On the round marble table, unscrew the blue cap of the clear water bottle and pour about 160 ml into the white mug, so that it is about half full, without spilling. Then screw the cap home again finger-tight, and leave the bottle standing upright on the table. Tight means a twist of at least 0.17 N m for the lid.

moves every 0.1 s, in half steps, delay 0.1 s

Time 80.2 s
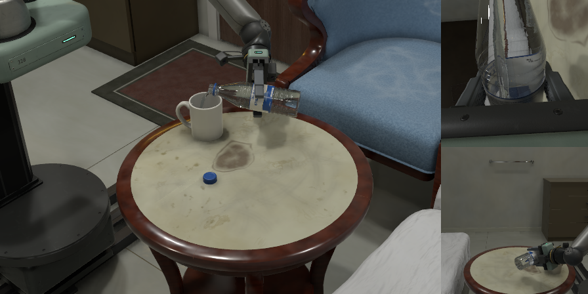C535 R515723605498533405495594533060e451643681

R500496500501500497500
R500496500500500496500
R500494500
R500496500499500498500
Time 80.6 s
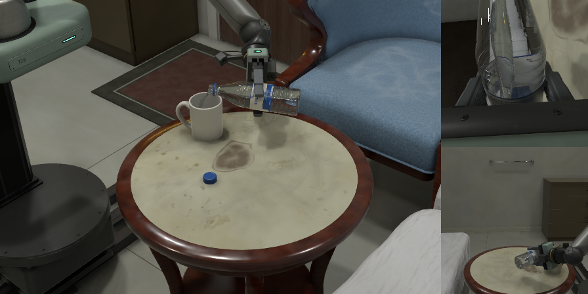C535 R515722605499532405497595532060e451643681

R500496500498500496500
R501496502
R501494502501500497500
R500494500501500497500
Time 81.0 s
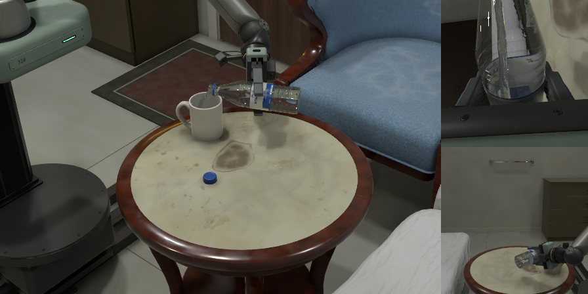C535 R515722605500531405499595531060e451643682

R498496501498500496500
R498496501498500496500
hold
R500496500501500497500
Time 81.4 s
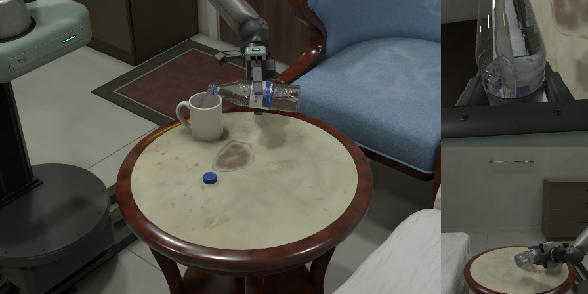C535 R514721605501531405501595531060e450642683

R500496500
R500494500498500496500
R500496500498500496500
R500496500
